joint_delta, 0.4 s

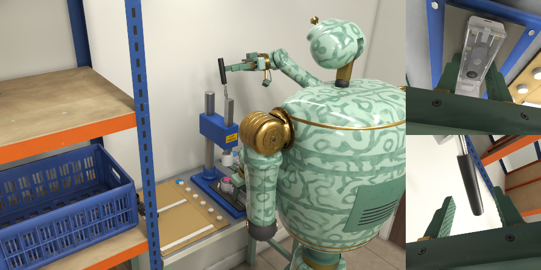R joints 69 12 -42 79 126 -63 -12, 542 83 485, 5 100 -7, -96 7 28, 55. L joints -3 0 -24 117 28 -119 73, 347 129 31, 27 4 -96, -21 98 -2, 34. Torso joints 414. Base. Camera -699 732 930, 81 -35 -47, -39 -92 0

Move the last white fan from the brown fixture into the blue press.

L501502500495499507498517 B500500500
